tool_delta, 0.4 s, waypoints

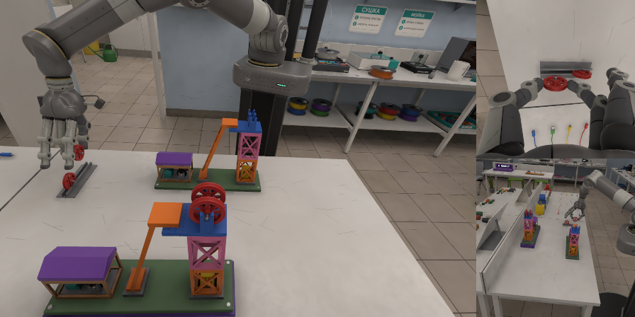R -455 432 591, 1 98 -17, 5 -17 -98, 43, tips 0 -35 176, 30 101 174, 0 32 178, -30 99 175. Camera 521, 5 59 81, 100 -8 0

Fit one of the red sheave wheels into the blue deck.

R502503488500500502485t500505499i500499500m500492498r500499500
